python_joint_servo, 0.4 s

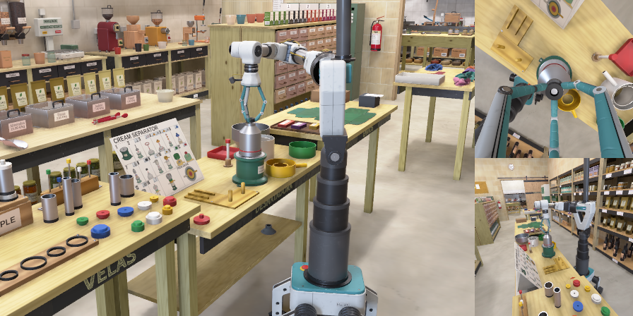R joints 102 70 -90 129 -82 95 -16, 347 -237 280, 0 0 -100, -26 -97 0, 32, tips 0 -22 199, 21 11 199, -18 12 199. Torso joints 343. Base. Camera 128 1944 773, 12 -95 -29, -99 -13 0
arm.servo_j([1.774, 1.223, -1.566, 2.246, -1.433, 1.660, -0.282])
arm.gripper.move(0.032)
arm.move_thumb(0.000, -0.022, 0.199)
arm.move_index(0.021, 0.011, 0.199)
arm.move_middle(-0.018, 0.012, 0.199)
torso.move(0.343)
base.move(0.000, 0.000, 0.000)

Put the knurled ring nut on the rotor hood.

arm.servo_j([1.758, 1.227, -1.550, 2.250, -1.438, 1.663, 0.711])
arm.gripper.move(0.017)
arm.move_thumb(0.000, -0.013, 0.197)
arm.move_index(0.006, 0.005, 0.195)
arm.move_middle(-0.007, 0.004, 0.195)
